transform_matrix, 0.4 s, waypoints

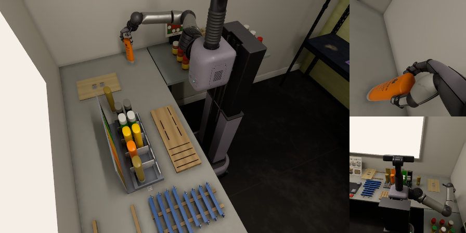R 314 -563 143, -1 0 -100, 59 -81 0, 50, tips 13 6 105, 20 68 105, 5 69 105, -8 34 55. Base. Camera 495 666 955, -24 -55 -80, -93 37 1
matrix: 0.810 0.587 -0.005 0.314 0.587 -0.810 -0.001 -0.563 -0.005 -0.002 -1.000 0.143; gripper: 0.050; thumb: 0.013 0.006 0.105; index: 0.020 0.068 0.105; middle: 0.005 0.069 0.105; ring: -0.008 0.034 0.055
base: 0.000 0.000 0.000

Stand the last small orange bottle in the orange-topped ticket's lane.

matrix: 0.810 0.587 -0.005 0.314 0.587 -0.810 -0.001 -0.563 -0.005 -0.002 -1.000 0.152; gripper: 0.030; thumb: 0.015 0.038 0.098; index: 0.019 0.052 0.103; middle: 0.005 0.053 0.101; ring: -0.008 0.034 0.052
